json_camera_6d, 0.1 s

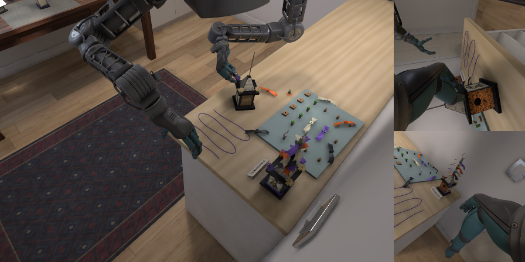R -48 33 733, -1 62 78, 90 34 -26, 96, tips 15 -12 123, 21 106 124, 4 106 125, -13 107 122. L 168 -225 1072, 72 68 14, 51 -66 55, 1, tips 15 -36 125, 16 -60 126, 6 -44 71, -10 -40 63. Base. Camera 1612, 1 -62 -79
{"right": {"position": [-0.048, 0.033, 0.733], "rotation": [0.429, -0.703, 0.568, 0.903, 0.341, -0.261], "gripper": 0.096, "thumb": [0.015, -0.012, 0.123], "index": [0.021, 0.106, 0.124], "middle": [0.004, 0.106, 0.125], "ring": [-0.013, 0.107, 0.122]}, "left": {"position": [0.168, -0.225, 1.072], "rotation": [-0.466, 0.326, 0.823, 0.515, -0.656, 0.551], "gripper": 0.001, "thumb": [0.015, -0.036, 0.125], "index": [0.016, -0.060, 0.126], "middle": [0.006, -0.044, 0.071], "ring": [-0.010, -0.040, 0.063]}, "base": [0.000, 0.000, 0.000]}

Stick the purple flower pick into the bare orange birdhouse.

{"right": {"position": [-0.048, 0.033, 0.733], "rotation": [0.429, -0.703, 0.568, 0.903, 0.341, -0.261], "gripper": 0.096, "thumb": [0.015, -0.012, 0.123], "index": [0.021, 0.106, 0.124], "middle": [0.004, 0.106, 0.125], "ring": [-0.013, 0.107, 0.122]}, "left": {"position": [0.168, -0.226, 1.071], "rotation": [-0.456, 0.333, 0.825, 0.515, -0.658, 0.550], "gripper": 0.000, "thumb": [0.015, -0.040, 0.124], "index": [0.015, -0.057, 0.125], "middle": [0.006, -0.044, 0.071], "ring": [-0.010, -0.040, 0.064]}, "base": [0.000, 0.000, 0.000]}
